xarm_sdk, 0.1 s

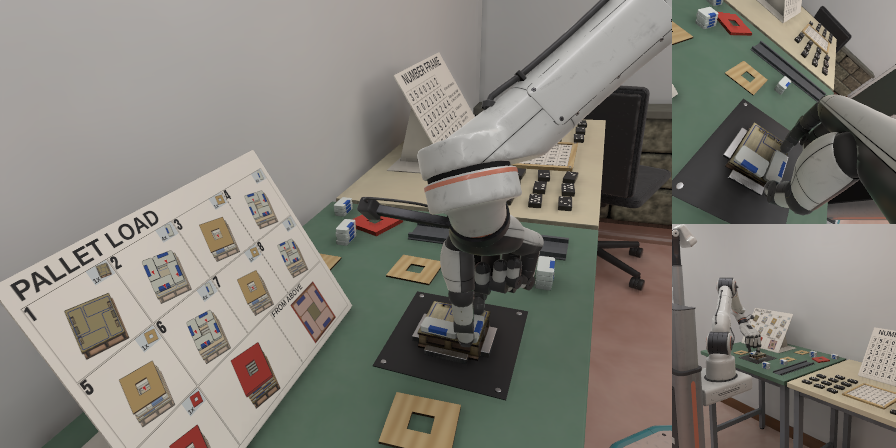R 526 277 53, -1 1 -100, -3 -100 -1, 31, tips 21 30 177, 21 102 178, 9 64 89, -15 61 79, -31 59 72. Base. Camera 419 871 483, 41 -81 -42, -90 -42 -9
arm.set_servo_cartesian([526.4, 277.5, 53.2, -179.3, 0.3, -1.8])
arm.set_gripper_position(196)
arm.move_thumb(20.9, 30.2, 176.8)
arm.move_index(21.4, 102.1, 177.7)
arm.move_middle(8.9, 63.9, 88.8)
arm.move_ring(-14.7, 60.9, 79.4)
arm.move_little(-31.2, 59.4, 72.1)
base.move(0.0, 0.0, 0.0)

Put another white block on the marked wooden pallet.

arm.set_servo_cartesian([526.0, 276.5, 66.6, -179.3, 0.3, -1.8])
arm.set_gripper_position(229)
arm.move_thumb(20.9, 24.2, 176.8)
arm.move_index(21.4, 107.6, 177.7)
arm.move_middle(8.9, 63.5, 91.8)
arm.move_ring(-14.8, 60.1, 81.6)
arm.move_little(-30.4, 58.3, 74.1)
base.move(0.1, 0.1, 0.0)
